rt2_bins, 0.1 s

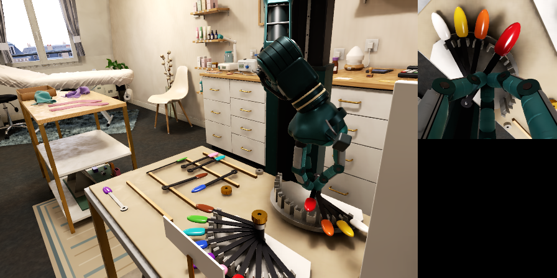R 467 273 97, 0 -1 -100, 20 -98 0, 0, tips 0 -9 152, 6 4 152, -7 4 151. Base. Camera 942 424 377, -71 -61 -35, -63 77 -6

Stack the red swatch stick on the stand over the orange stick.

0 128 128 125 128 128 128 255 128 128 128 128 128 128 128 128 128 128 128 128
